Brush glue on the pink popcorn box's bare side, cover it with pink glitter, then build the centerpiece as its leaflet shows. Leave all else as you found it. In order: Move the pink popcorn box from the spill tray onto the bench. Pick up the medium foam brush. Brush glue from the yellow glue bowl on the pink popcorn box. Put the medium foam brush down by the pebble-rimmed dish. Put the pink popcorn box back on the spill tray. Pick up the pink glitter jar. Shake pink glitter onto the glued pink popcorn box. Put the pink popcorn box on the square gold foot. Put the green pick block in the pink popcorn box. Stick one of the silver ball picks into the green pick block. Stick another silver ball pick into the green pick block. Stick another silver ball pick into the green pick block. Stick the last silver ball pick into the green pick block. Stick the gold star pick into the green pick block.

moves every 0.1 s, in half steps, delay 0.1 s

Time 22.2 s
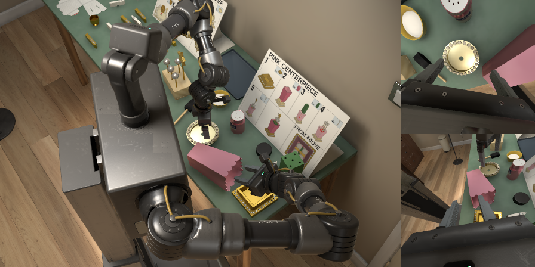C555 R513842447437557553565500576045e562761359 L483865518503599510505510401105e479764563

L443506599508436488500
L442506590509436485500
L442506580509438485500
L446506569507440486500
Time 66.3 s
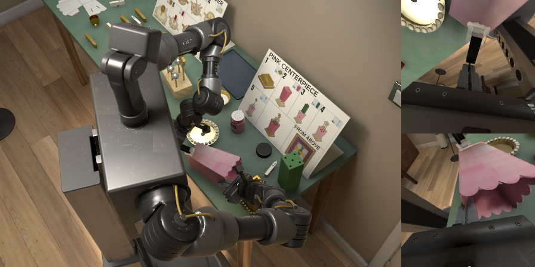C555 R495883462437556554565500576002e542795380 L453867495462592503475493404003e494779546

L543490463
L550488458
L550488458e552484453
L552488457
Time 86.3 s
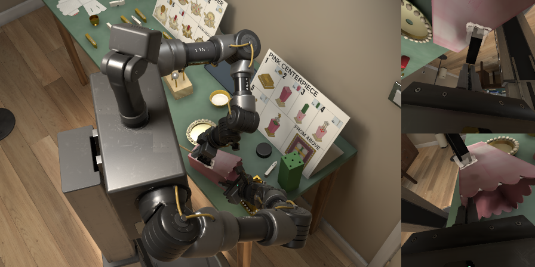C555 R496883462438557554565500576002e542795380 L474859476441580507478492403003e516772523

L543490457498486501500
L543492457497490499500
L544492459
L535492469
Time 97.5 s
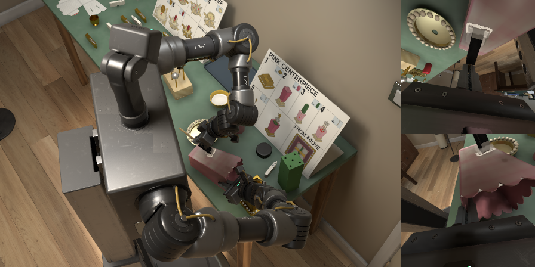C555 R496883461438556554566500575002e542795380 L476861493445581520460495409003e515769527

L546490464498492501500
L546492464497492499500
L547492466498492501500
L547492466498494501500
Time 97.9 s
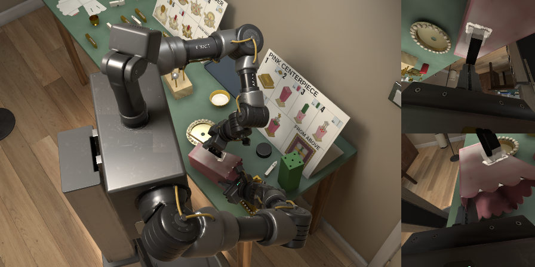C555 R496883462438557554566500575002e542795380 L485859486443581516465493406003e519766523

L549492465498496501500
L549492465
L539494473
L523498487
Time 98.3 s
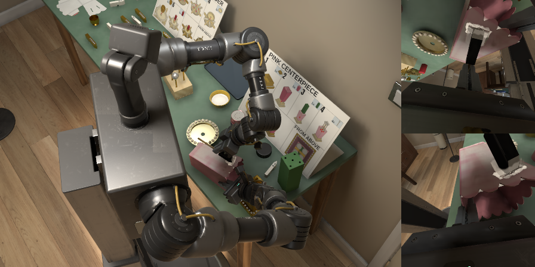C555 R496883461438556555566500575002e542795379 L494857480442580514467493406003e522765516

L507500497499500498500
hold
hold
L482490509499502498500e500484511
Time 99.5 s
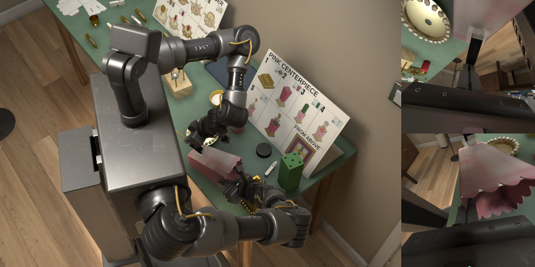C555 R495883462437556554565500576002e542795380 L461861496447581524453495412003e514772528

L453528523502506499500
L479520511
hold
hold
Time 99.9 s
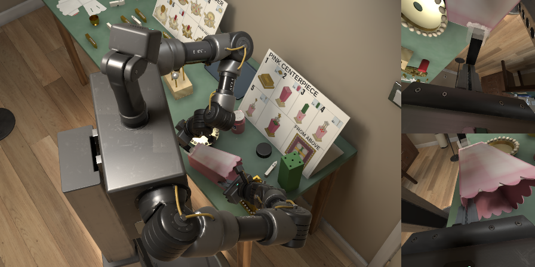C555 R495883462438557554565500576002e542795380 L454865499448581526451496413003e510777529

hold
hold
hold
L502500495
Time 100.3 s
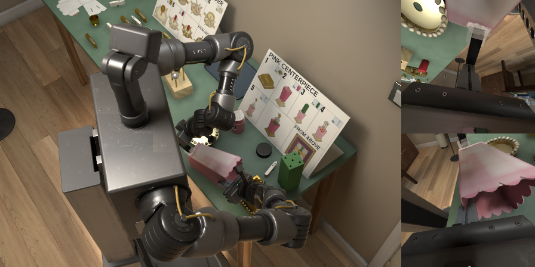C555 R495883462438557554565500576002e542795380 L454865499448581526451496413003e511777529

L507498491501498502500
L514498486501496502500
L518498482498492501500
L525496471498488501500
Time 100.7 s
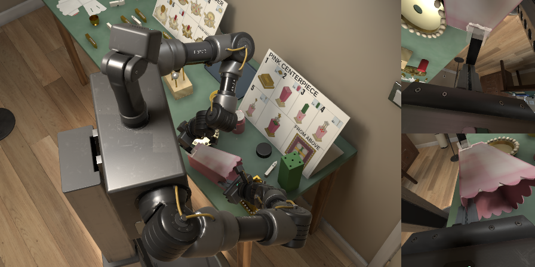C555 R495883462437556554565500576002e542795380 L457864497446581524453495412003e512776528

L533494463498486501500
L538492456498484501500
L542492455496482502500
L542492455497482503500
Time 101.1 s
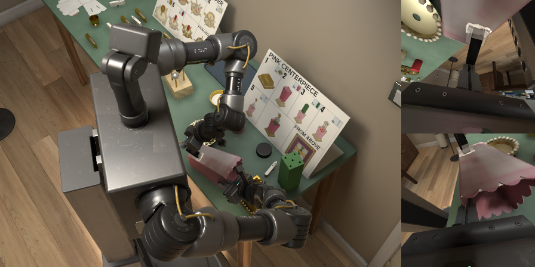C555 R496883462438556554565500576002e542795380 L464863489443580517464494407003e514774526

L542492455496484502500
L542492455496484500500
L542490455496484502500
L542492455496484502500
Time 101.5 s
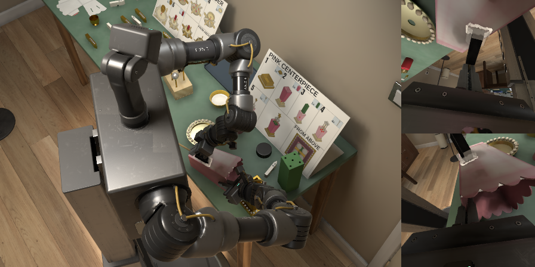C555 R496883462438557554566500575002e542795380 L472860480440579509475492403003e516771524

L542492455496484500500
L542492455496484500500
L543490457496488502500
L544492460498494501500
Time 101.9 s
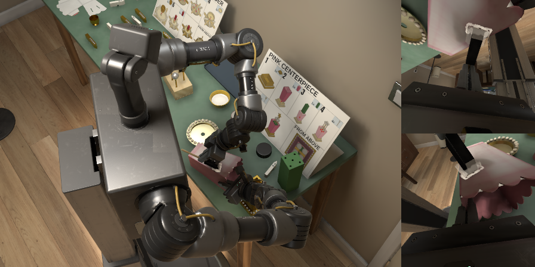C555 R496883462438557554566500575002e542795380 L480858471439579501486490402003e518770521

L541492464
L529496475
hold
hold
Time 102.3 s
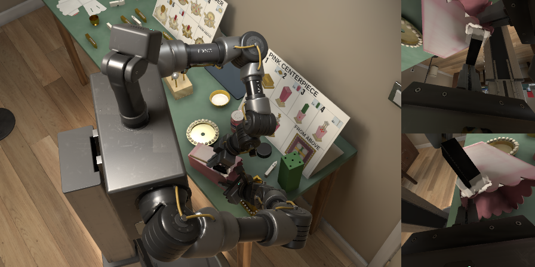C555 R496883461437556554565500576002e542795380 L486857466439579500487490401003e521769516

hold
L486490519500506500500
L473482539502512499500
L451492572506522500500
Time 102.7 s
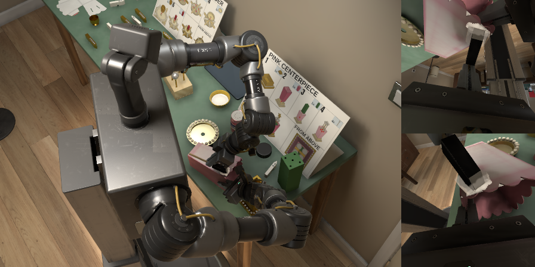C555 R495883462437556554565500576002e542795380 L484855469439579502483490402003e520767519

L437512595508530499500
L429522607508534499500
L431524608508534499500e479516528
L431522608509534501500e477520524
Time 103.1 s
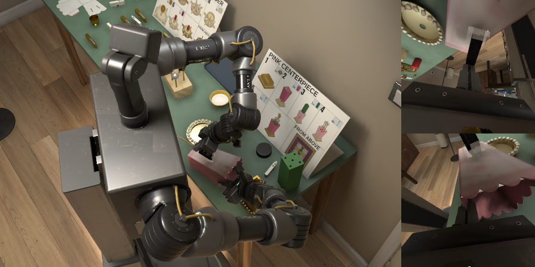C555 R495883462438557554565500576002e542795380 L470859490443579520462495408003e516770525

L435522600508534499500e477526522
L453528575506526500500e478530515
L472532548504518500500
L487522522
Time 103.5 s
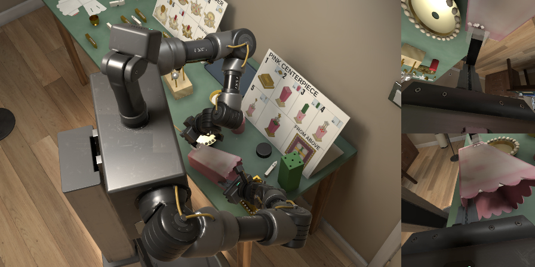C555 R495883462438557554565500576002e542795380 L460865506447578533445499416003e512775528

hold
hold
hold
L500500500
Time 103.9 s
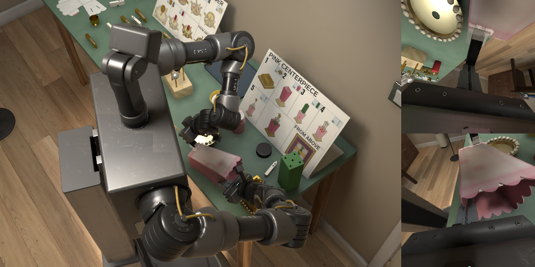C555 R495883462438557554565500576002e542795380 L460866507448578534444499417003e511776529

L504498498
L509498494
L514496488503498501500
L519496484500496500500
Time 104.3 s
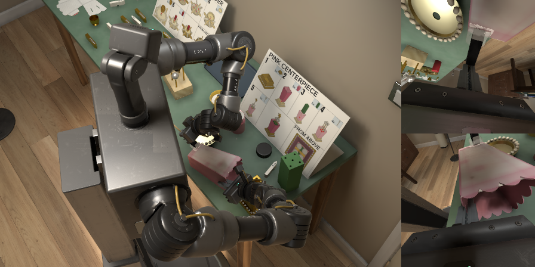C555 R495883462438557554565500576002e542795380 L461865506447578535445499417003e512776527

L530496477500494500500
L538496472498492501500
L543494468498492501500
L546492464497492499500
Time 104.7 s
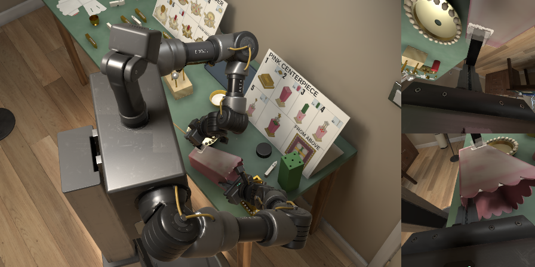C555 R496883461438556554566500575002e542795380 L468864501445577532449499414003e515773525

L545490467498492501500
L545492467497492499500
L543492468498492501500
L542492466497492499500
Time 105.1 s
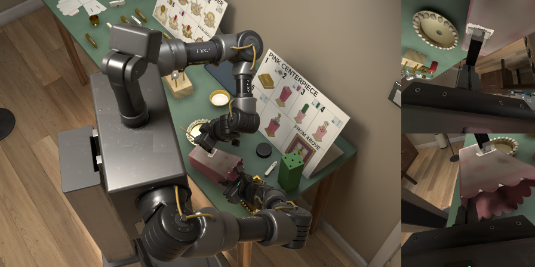C555 R496883462438556554566500575002e542795380 L476862494443577528454498411003e518770521

L542492466498492501500
L543492468498492501500
L545492467498492501500
L547492466497494499500
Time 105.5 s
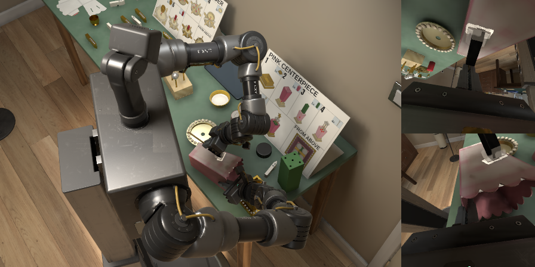C555 R496883462438557555566500575002e542795380 L484860488441577524458497409003e520768518

L543492468497496499500
L544492469
L544492471
L543492472500500500500
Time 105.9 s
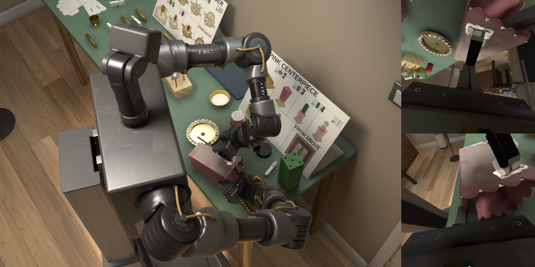C555 R496883462438556555566500575002e542795380 L492858482441577522461496408003e523766513

L529496480
hold
L500502500500500500500
hold
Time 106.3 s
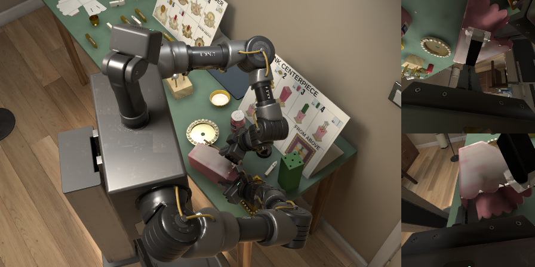C555 R495883462437556554565500576002e542795380 L497857479441578522461496408003e525765508

hold
L482488509501502502500e504478505
L459480521503506501500e509460505
L427490538505510502500e504472509
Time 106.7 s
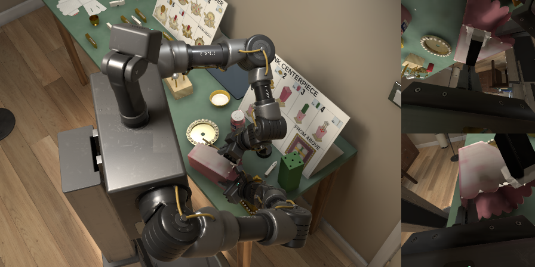C555 R495883462437556554565500576002e542795380 L495856480441577523460496408003e526763508

L399508549506512504500
L387520557506514504500
L387522557506516504500
L391522555508516503500
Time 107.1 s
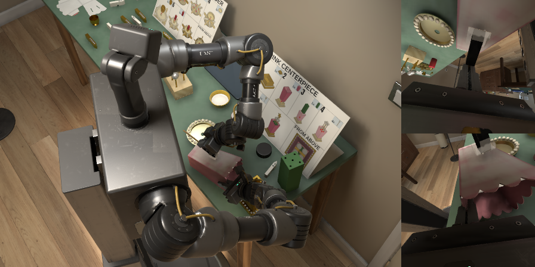C555 R495883462438557554565500576002e542795380 L472859492442575532451500413003e523767513

L397522550508514503500
L420526537506512504500
L449530523503508503500
L477520512
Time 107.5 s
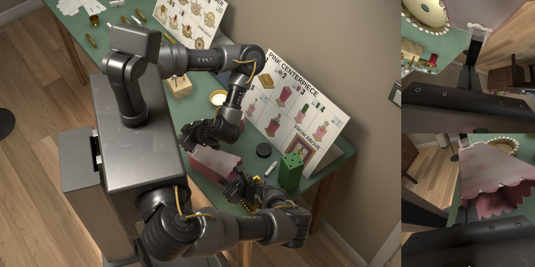C555 R495883462438557554565500576002e542795380 L455864499443572540444502417003e518778513

L493508503
hold
hold
hold
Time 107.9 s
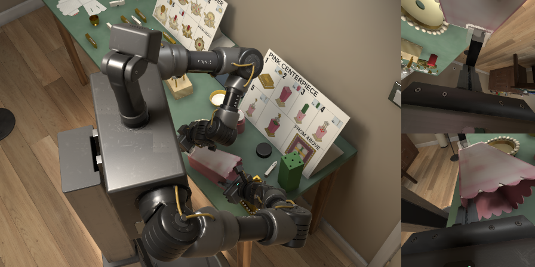C555 R495883462438557554565500576002e542795380 L455865500444572541443502418003e518779514

L501502497
L506502493501498502500
L511500489500496500500
L517498482498494501500
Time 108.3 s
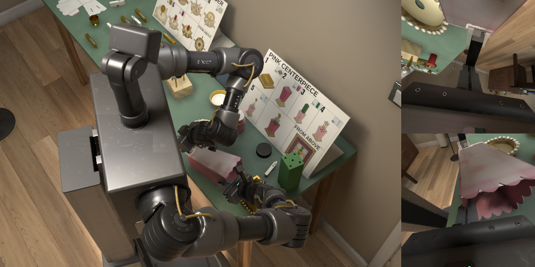C555 R496883461438557554565500576002e542795380 L455865499443571540444502417003e518779513

L526496472498490501500
L534494462498484501500
L542492455496482500500
L547492451496480500500
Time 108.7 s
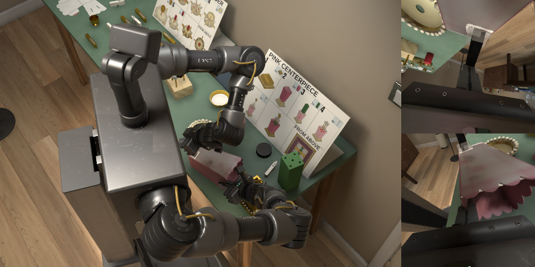C555 R496883461437556554565500576002e542795380 L461863493439572534452501412003e520776513

L545490452496480502500
L544490450496480502500
L544490450496480502500
L545492452496480500500
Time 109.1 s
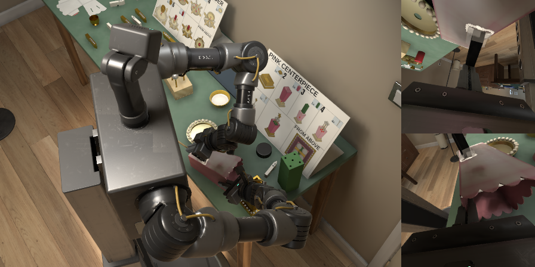C555 R496883461438556554566500576002e542795380 L469861483433571523465498406003e521772512

L543492452494478496500
L543494450492478490500
L540496454492480486500
L537494457494486485500
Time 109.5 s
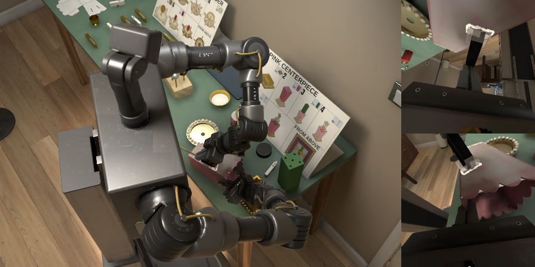C555 R495883462438557554565500576002e542795380 L477860474434575511479496402003e522769514

L537494459496490484500
L537494459496494484500
L530498468497498488500
L517500484
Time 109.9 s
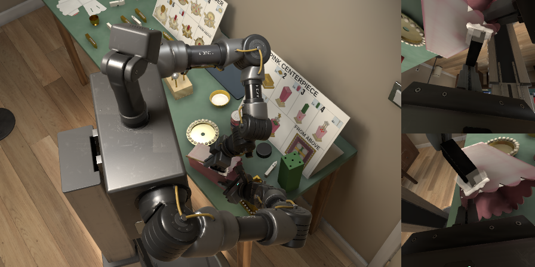C555 R495883462437556554565500576002e542795380 L485859466442581506483495402003e523767512

L506500498499500498500
L498500501
hold
L499498503
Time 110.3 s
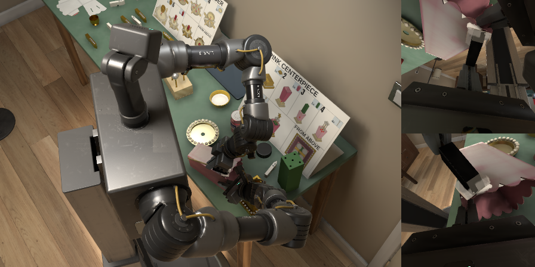C555 R495883462438557554565500576002e542795380 L485859465443582505483495402003e523767512

L488488513502500499500
L472484526
L450498548504502498500
L439518562506502498500
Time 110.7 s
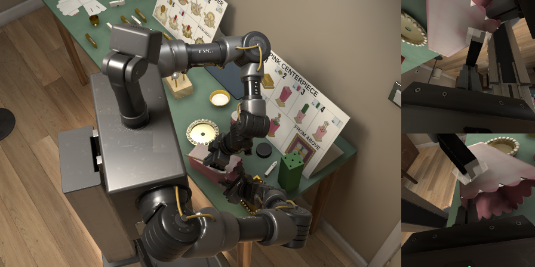C555 R495883462437556554565500576002e542795380 L480857471443582507483496402003e522767517

L447534551
L468536532504502498500
L486524514
hold
